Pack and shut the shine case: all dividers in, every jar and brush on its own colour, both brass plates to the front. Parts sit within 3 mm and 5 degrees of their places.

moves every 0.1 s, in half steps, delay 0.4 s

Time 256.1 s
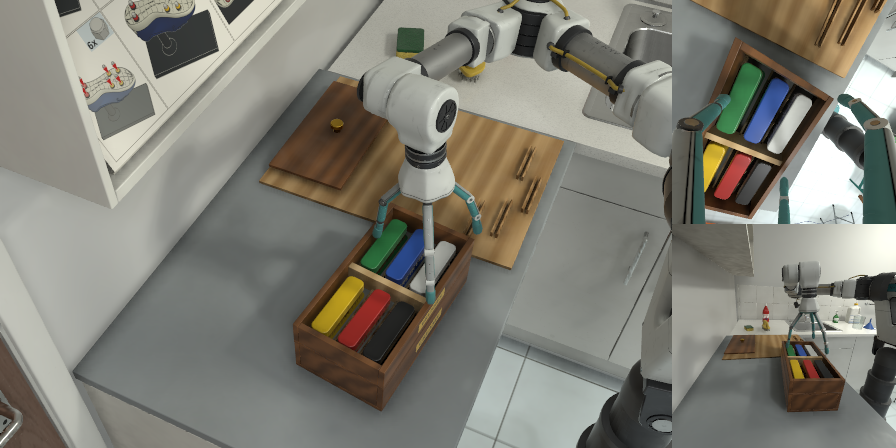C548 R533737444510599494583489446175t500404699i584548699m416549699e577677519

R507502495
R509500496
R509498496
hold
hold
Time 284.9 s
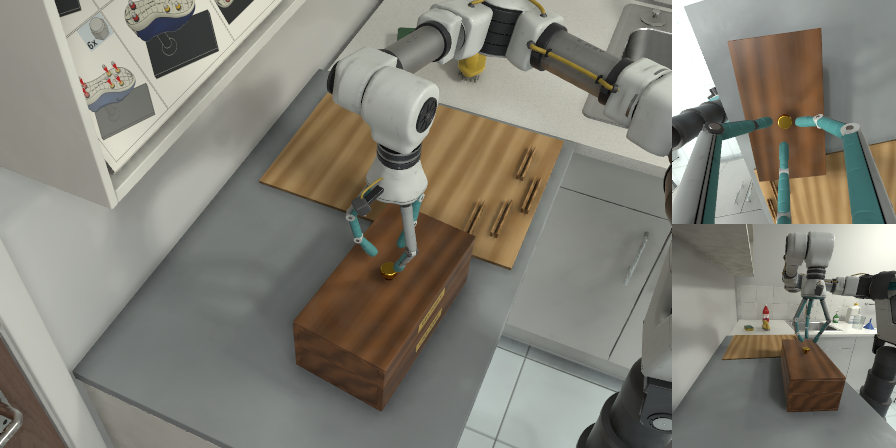C548 R517721432500600500465500594041t500473700i523513700m477513700e561668507

R549476483e516476509
R529486490
hold
R507496495
hold
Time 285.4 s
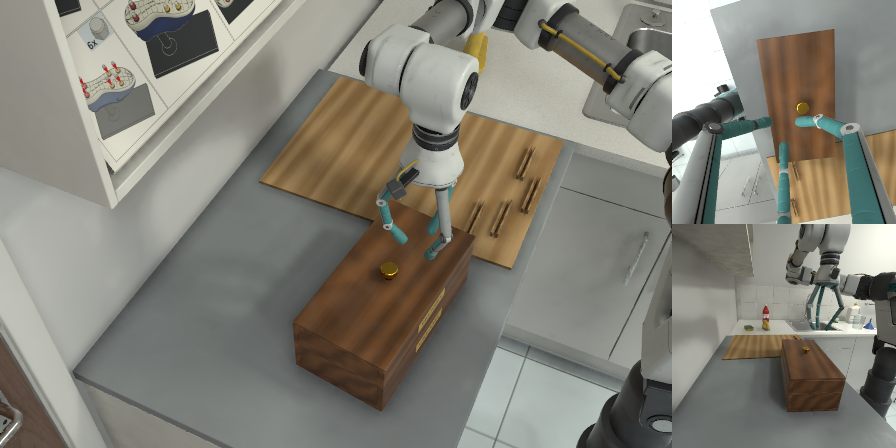C548 R528711429499600500465500594041t500473700i523513700m477513700e563656508

hold
hold
hold
hold
hold
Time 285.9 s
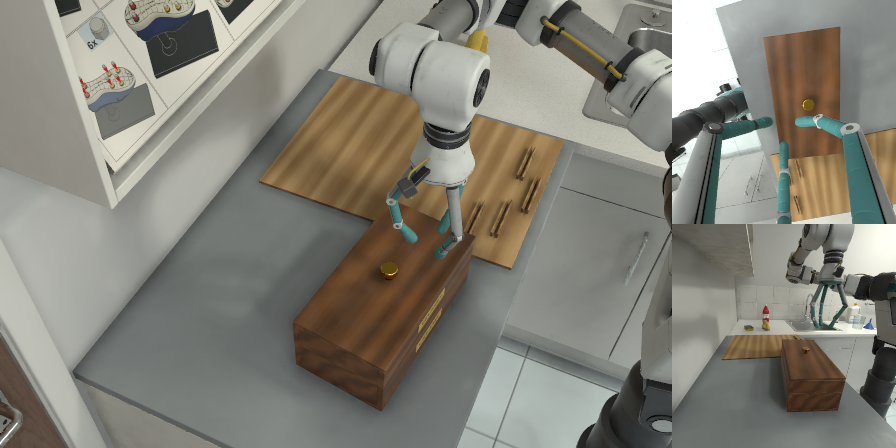C548 R531710428500600500465500594041t500473700i523513700m477513700e564654508

hold
hold
hold
hold
hold
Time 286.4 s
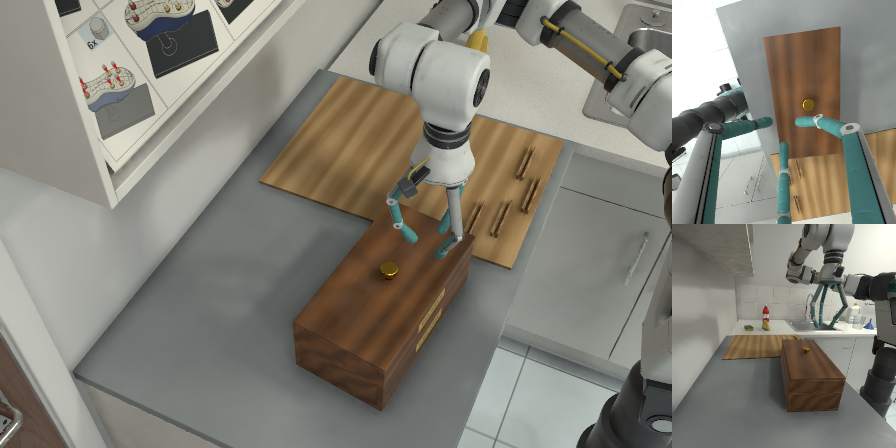C548 R531710428500600500465500594041t500473700i523513700m477513700e564654508

done
